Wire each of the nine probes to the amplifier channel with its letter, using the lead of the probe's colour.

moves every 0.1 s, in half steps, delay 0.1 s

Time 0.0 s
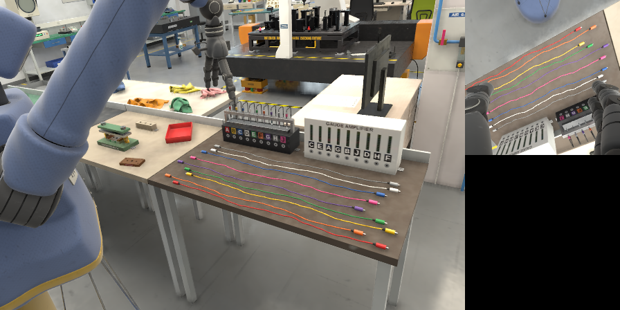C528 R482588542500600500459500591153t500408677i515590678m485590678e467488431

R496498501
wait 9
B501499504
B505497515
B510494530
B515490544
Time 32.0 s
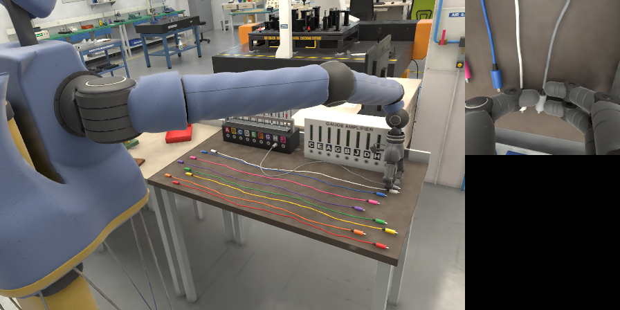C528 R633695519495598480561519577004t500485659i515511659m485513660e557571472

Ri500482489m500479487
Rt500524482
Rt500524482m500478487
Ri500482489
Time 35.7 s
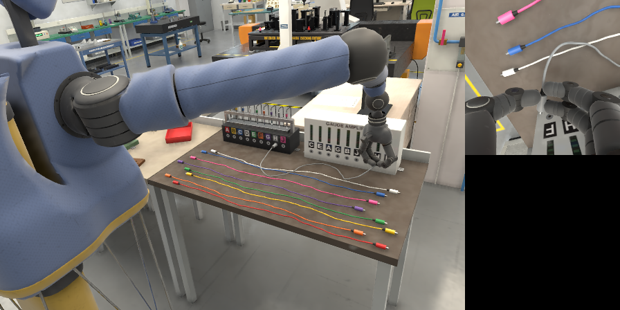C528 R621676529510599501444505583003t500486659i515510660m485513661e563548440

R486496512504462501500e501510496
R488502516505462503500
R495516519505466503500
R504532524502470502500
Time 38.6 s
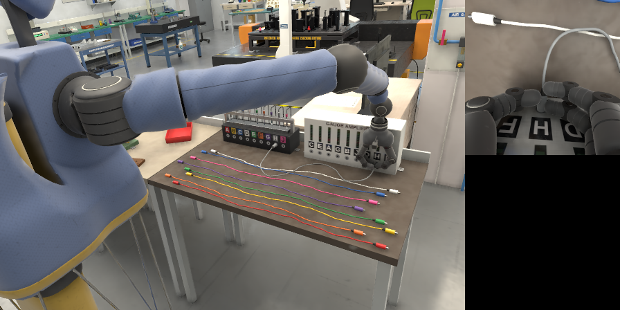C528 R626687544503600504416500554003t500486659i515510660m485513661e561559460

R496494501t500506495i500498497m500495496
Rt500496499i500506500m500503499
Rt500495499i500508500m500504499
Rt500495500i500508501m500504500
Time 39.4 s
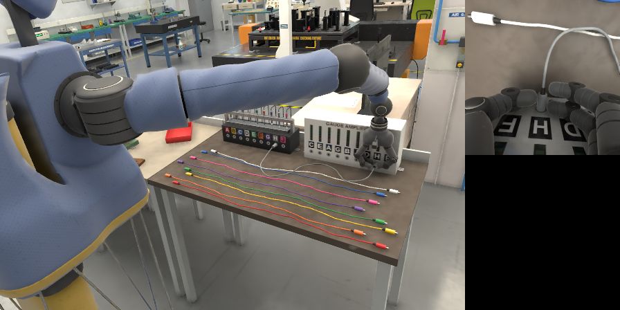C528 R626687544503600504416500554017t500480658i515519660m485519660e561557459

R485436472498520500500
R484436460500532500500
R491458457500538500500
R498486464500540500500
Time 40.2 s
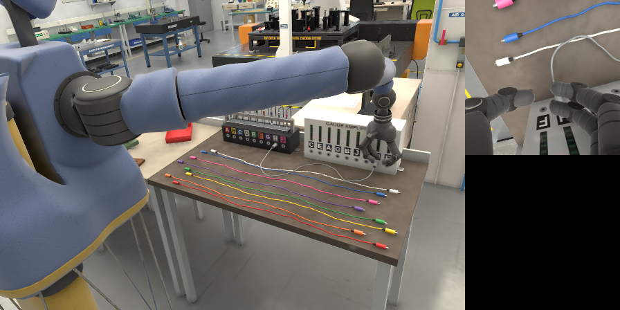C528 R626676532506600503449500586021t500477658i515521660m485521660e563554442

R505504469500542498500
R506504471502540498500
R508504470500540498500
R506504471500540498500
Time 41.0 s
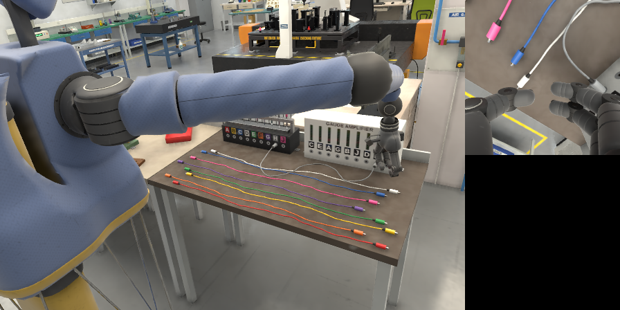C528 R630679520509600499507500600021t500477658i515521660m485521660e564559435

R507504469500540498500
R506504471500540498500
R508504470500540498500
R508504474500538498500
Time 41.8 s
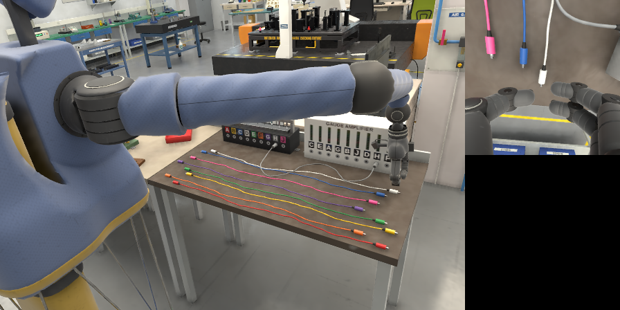C528 R634682509510599493555501583021t500477658i515521660m485521660e564563432

hold
hold
R489512508498500502500t500502500
R480530513497500505500t500504499i500498499m500498499
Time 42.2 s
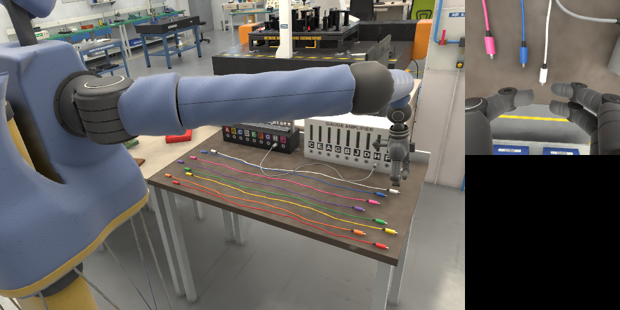C528 R634682508509599493556501583021t500477658i515521660m485521660e564563433

R476546518497500507500t500502500i500498500m500498500e498524549
R478550514497502507500t500503499i500498499m500498499
R485540510t500505497i500496498m500496498
R492526501t500508496i500494497m500494497
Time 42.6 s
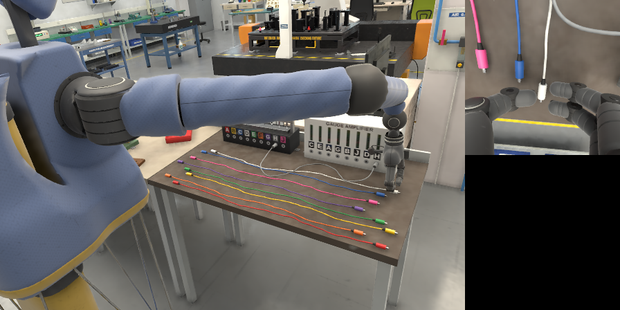C528 R630693512505599490556506582016t500481658i515519659m485519659e563567440

R496512499t500498501i500501501m500500501
Rt500495503
hold
Rt500502502i500497501m500497501
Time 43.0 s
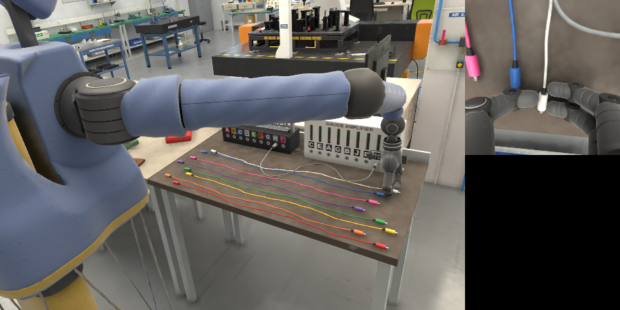C528 R630696512505599490556505582015t500481658i515518659m485518660e563569441

Rt500505500m500495500
Rt500506500i500495500m500495500
Rt500505500i500495500m500495500
Rt500499500i500495500m500499500
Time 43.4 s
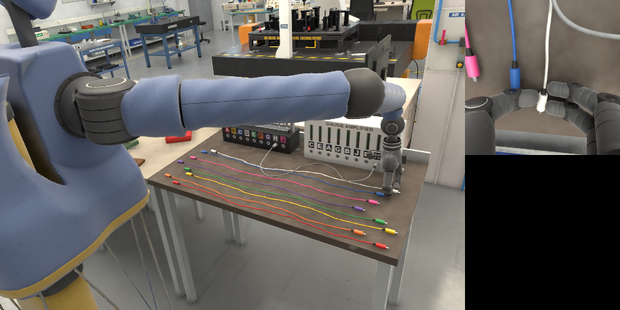C528 R630696512505599490556505582007t500485659i515515660m485514660e563569441

Rt500499500i500499500
Rt500503498i500497498m500497498
hold
hold
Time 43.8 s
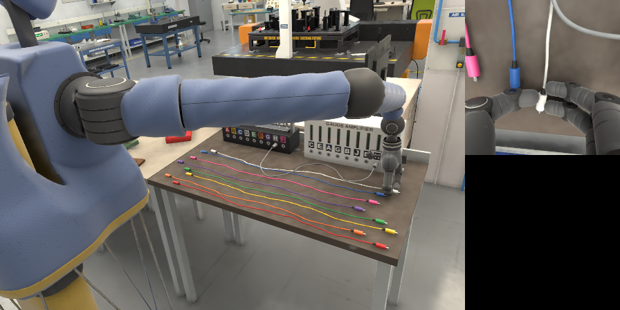C528 R630696512505599490556505582006t500485659i515513660m485513660e563569441

R496482499500498500500e500494514
R496464499498494500500m500497499
R496440501498484500500m500496499
R492426499498472500500t500504498i500497499
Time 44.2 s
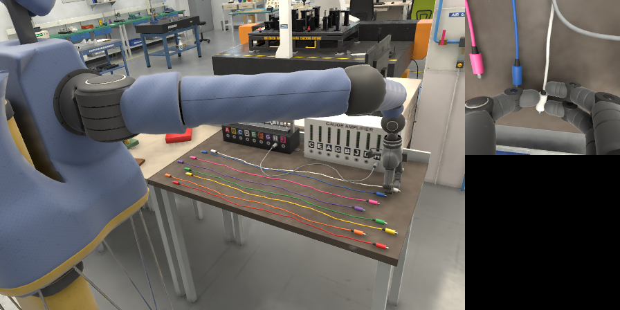C528 R630692512505599490555506583006t500485659i515513660m485513660e563566440

R491424505498464502500e501452504
R487438510496462503500t500505497i500496498m500495497e499450518
R483460521496460501500e498466525
R480480525496460501500t500506497i500496498m500494497
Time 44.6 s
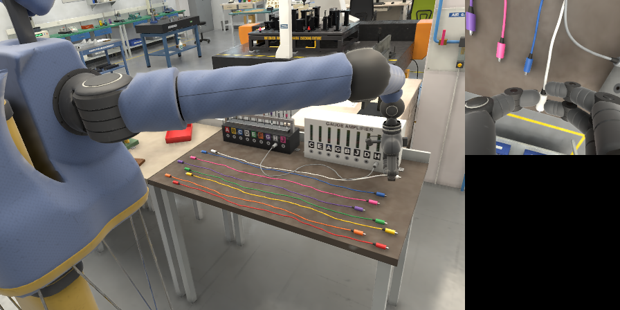C528 R628678514507599490530508595005t500485659i515512660m485513660e563554439

R478490528496460501500
R478496528496460501500t500507496i500495497
R476496528496460501500
R476496530496460501500t500508495i500494497m500493496
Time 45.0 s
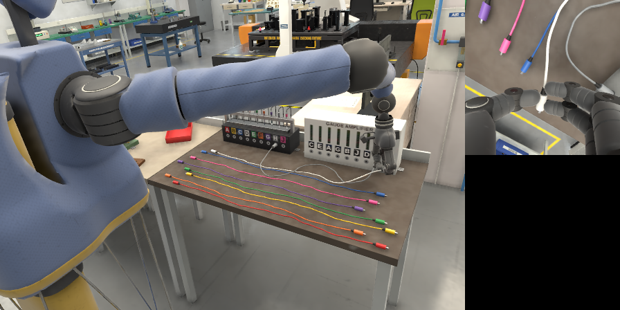C528 R624677520509599490500510599005t500485659i515512660m485513660e563552442

R478494530498462500500
R478496528498462500500
R478496528496460499500t500509495i500493497m500491496e498494525
R478496528496460499500e498494525
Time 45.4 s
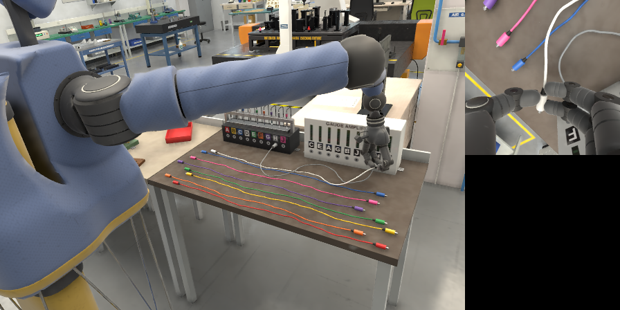C528 R620676525511599490476512596005t500485659i515512659m485513660e563551444

R476496530498460498500t500510494i500493496m500491495e499502518
R478498528498460498500
R480494527498460498500t500512493i500492495m500490494
R480494529498460498500
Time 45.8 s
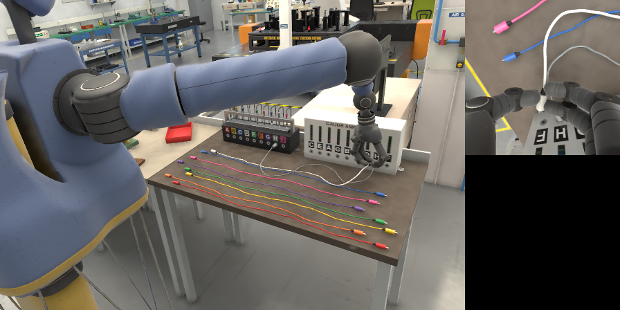C528 R616677532515598492445515582004t500485659i515511659m485513661e562549448

R478496530498462498500
R481500531498460498500t500513493i500491496m500488494
R489514534498462498500
R501528534499466496500t500514491i500490495m500487493
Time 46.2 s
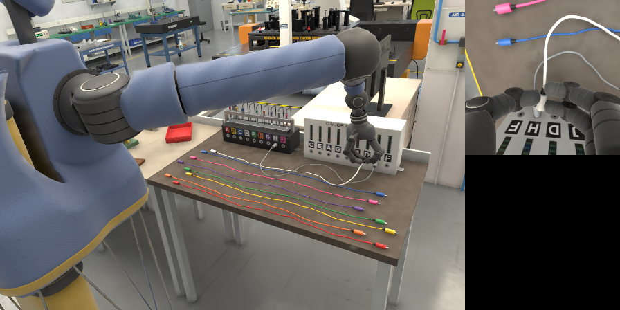C528 R613677538518598494426517565004t500486659i515511659m485513661e562548450

R509540529500472498500
R512542524500480498500t500515491i500489494m500486493
R508526515502490498500
Rt500516490i500488494m500485492e498506514
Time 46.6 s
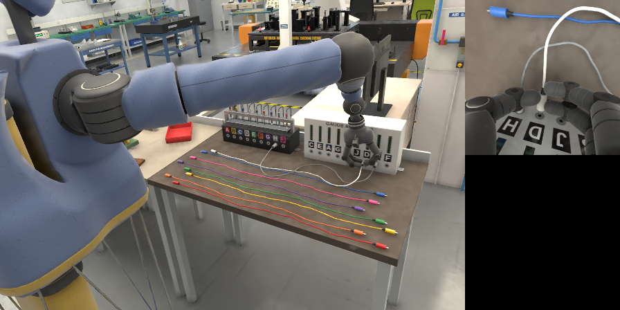C528 R615686545520598497414519547004t500486659i515511660m485513661e561553457

hold
Rt500517489i500487493m500484491
hold
Rt500518488i500487492m500483490
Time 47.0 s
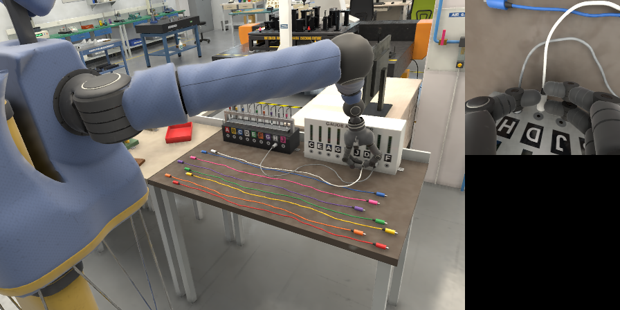C528 R615686545520598498414519547004t500486659i515511660m485513661e561552456

hold
R498498498
Rt500519487i500486492m500482490
hold
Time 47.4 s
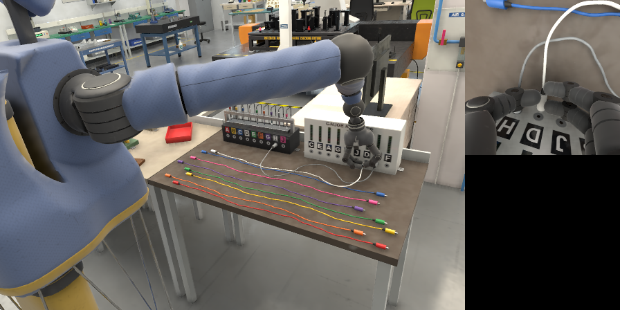C528 R615687545520598498414519547004t500486659i515511660m485513661e561552456

Rt500520486i500485491m500481489
R496496501498498500500
R498496502498502500500
R504500510498506500500t500521485i500484490m500480488
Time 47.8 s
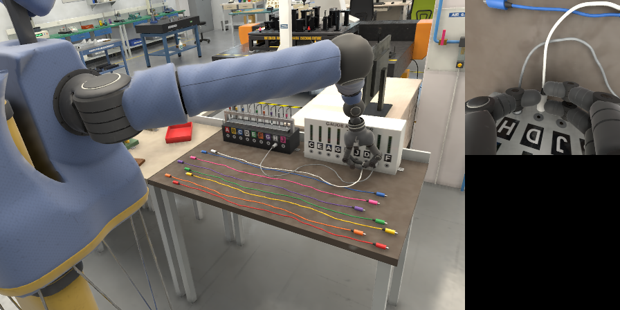C528 R615687545520598498414519547003t500486659i515510660m485513661e561552457

R506500513498508500500
R506498513
R506496511t500522484i500483489m500479487
R506496511
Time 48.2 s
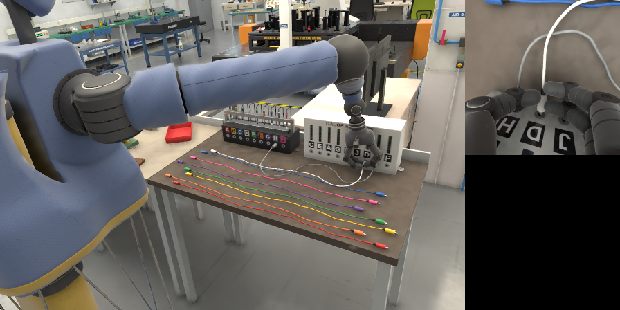C528 R617687548519598496416519550003t500486659i515510660m485513661e560554462

R506494515502500498500t500523483i500482488m500478487
R509494519
R507494517t500524482i500481488m500478486
R504494514
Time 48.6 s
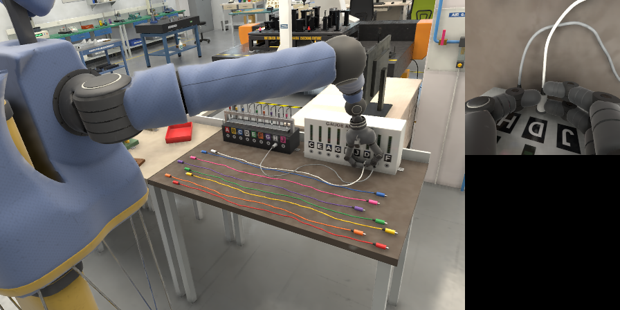C528 R619687549520598496416519550003t500487659i515510660m485513661e560555465

Rt500525481i500481487m500477485
hold
hold
R499494506
R494494501
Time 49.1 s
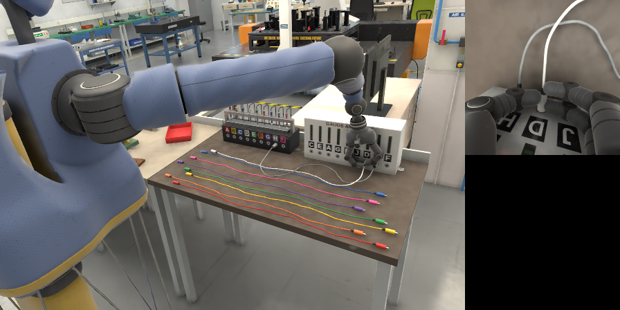C528 R619687549520598496416519550003t500487659i515510660m485513661e559555465

R494492499t500518486i500486491m500483489
Rt500506494i500498496m500494495
R494490501t500496498i500506499m500503498
Rt500495499i500507500m500504499
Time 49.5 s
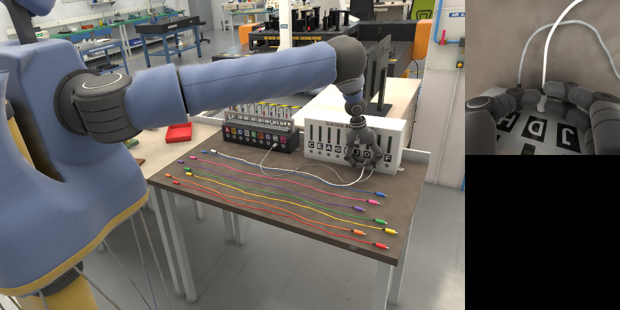C528 R618687550520598496416519550004t500486659i515511660m485513661e560554463

Rt500495500i500507501m500504499
Ri500504501m500503500
Rt500499500i500501500m500501500
hold
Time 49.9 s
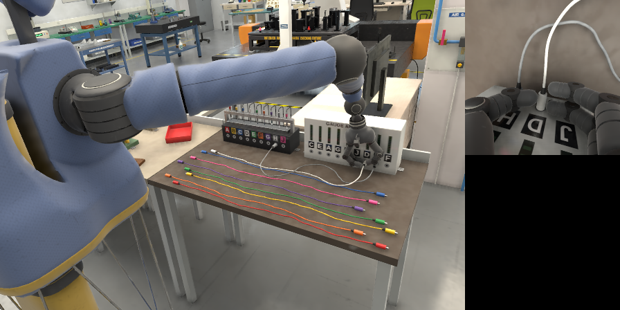C528 R618687550520598496416519550014t500481658i515518660m485517660e560554463

R495486497t500497500i500503500m500504500
R491466493500496500500e500482498
R472444492500490502500
R447430496502480502500
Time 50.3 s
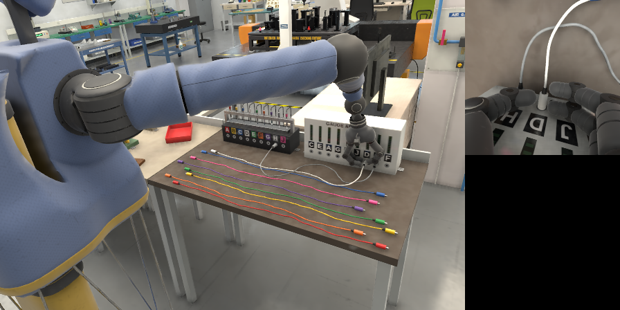C528 R617683549520598497415519549019t500479658i515520660m485520660e560549460

R423442510502474502500i500501500
R406468531501474504500
R400492548501476504500e496494525
R399498556501476504500e495498531
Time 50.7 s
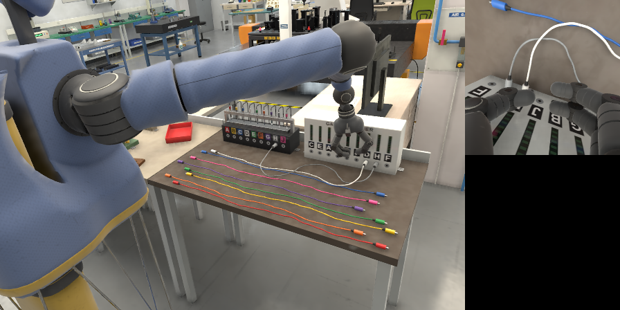C528 R600674553519598502407517533021t500478658i515521660m485521660e561544456

R399498556501476504500e494500529
R399498552503476504500e493500535
R399498552503476504500
R399498552501474504500
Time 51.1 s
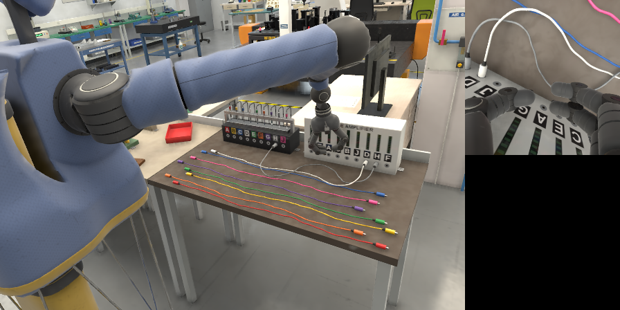C528 R580674564516598506403515516021t500478658i515521660m485521660e559542462

R399500554501474504500
R399500556501476504500e488504551
R399498556501476504500e486498551
R397498555501476506500e484500553
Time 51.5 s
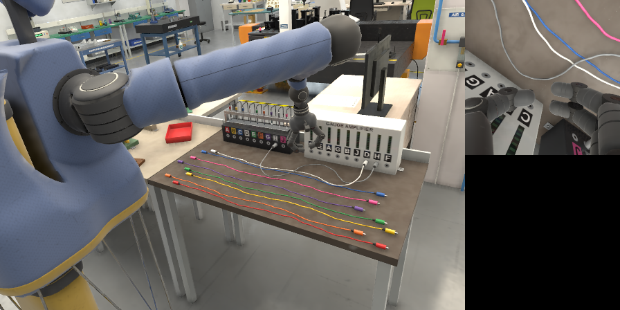C528 R559675576513599509401513498021t500478658i515521660m485521660e556542473

R401498552501476504500e482504555
R401498552501476504500e481506558
R401498554501476504500e479504558
R401500554501476504500e475506563
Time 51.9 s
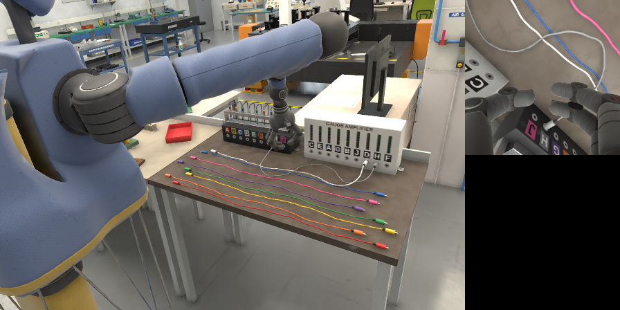C528 R538675587508599511402510481021t500478658i515521660m485521660e552541485

R399500554501476504500e473508563
R399498554501476504500e471508563
R399498554501476504500e468508566
R401498554501476504500e466510566
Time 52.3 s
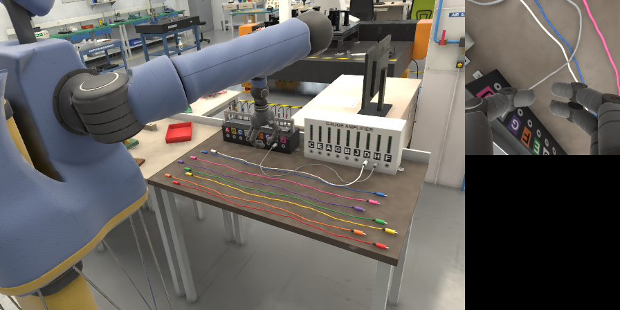C528 R517675599504599512407508464021t500478658i515521660m485521660e545542499

R399500554501474504500e462508567
R399498556501474504500
R401498556499476504500
R401498554499476504500
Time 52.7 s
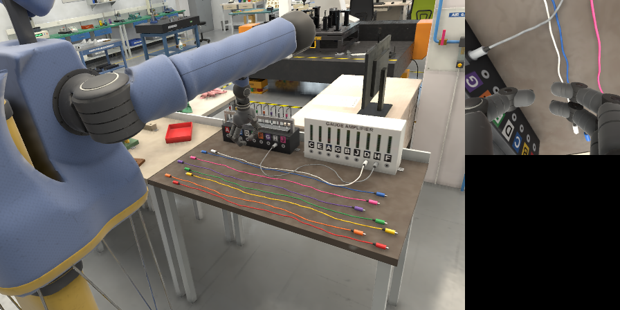C528 R496676611499599512415505447021t500478658i515521660m485521660e536543514

R399504554501476504500e446508571
R401508554500476502500e442512572
R399512554500474502500e438518572
R401520552498476502500e438524568
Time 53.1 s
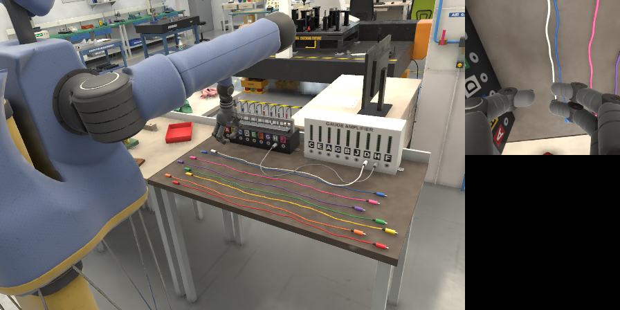C528 R475677622494599510426503433021t500478658i515521660m485521660e523545529

R412520546499478504500e439520562
R429520535500482502500e451522548
R455512521500488502500
hold
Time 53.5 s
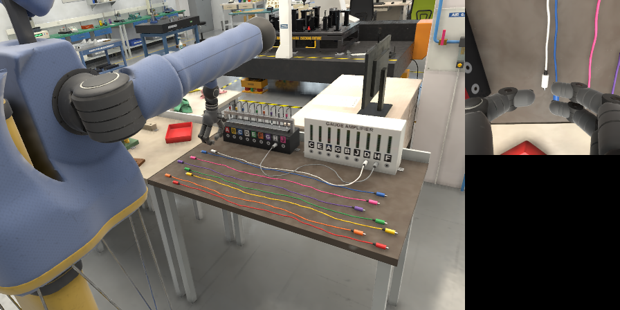C528 R458682631491599508437501422021t500478658i515521660m485521660e512548539

hold
hold
hold
R503514493498500498500t500502500i500499500m500499500
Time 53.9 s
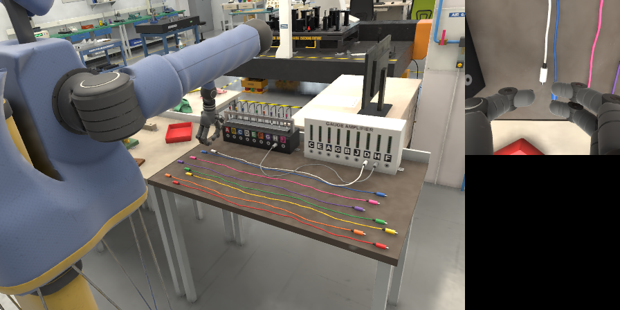C528 R457682631490599508438500422021t500478658i515521660m485521660e512548539

R510532488494500499500t500505498i500496498m500496498
R516548483492498499500t500502499i500498499m500498499
R518552483492498499500t500506497i500495498m500495498
R510544486t500500501i500500501m500500501
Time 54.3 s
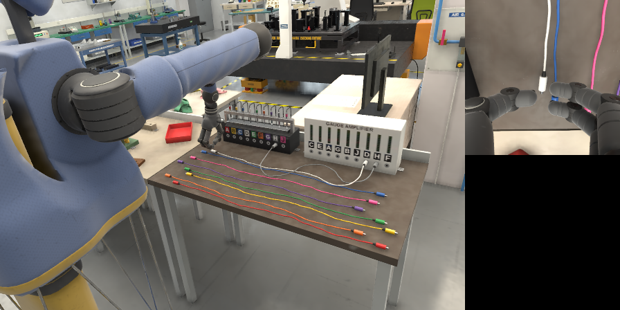C528 R460690629491600503439497421016t500481657i515519659m485519659e511554540

R503528493t500504499i500497499m500497499
R497514496t500496503i500502502m500502502
hold
hold
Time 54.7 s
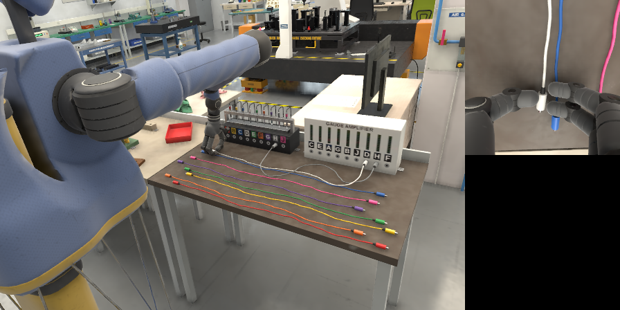C528 R461696628491600502439496421013t500482658i515517659m485518659e511556541

Rt500504500i500497501m500496500
Rt500506499i500495500m500495500
Rt500506500m500495500
Rt500504500i500495500m500495500
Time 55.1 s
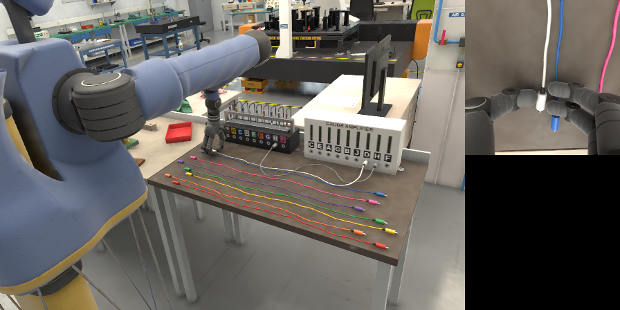C528 R461695628491600502439496421011t500483659i515516660m485516660e511556541

Rt500500501i500495500m500498500
Rt500499500i500500501m500499500
Rt500503498i500498499m500497499
hold
